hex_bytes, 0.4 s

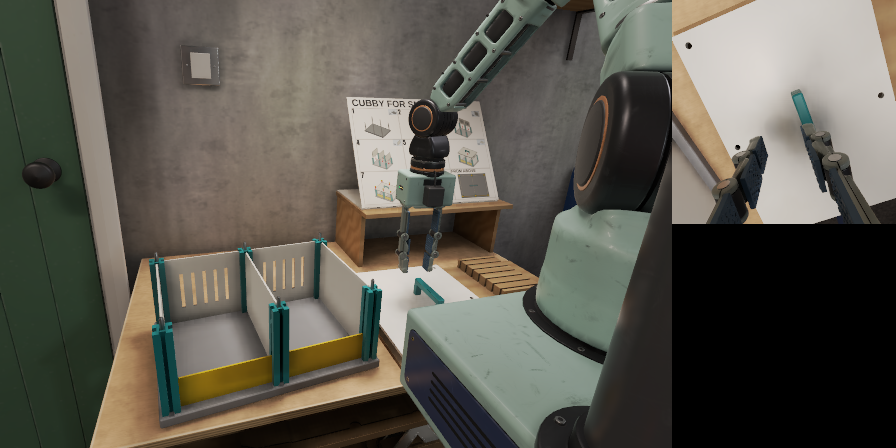R 177 328 741, 0 100 0, 98 0 20, 40. Base. Camera 453, 1 33 94, 100 -4 0

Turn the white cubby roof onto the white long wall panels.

79493E8D98117F86DFB5C800800800
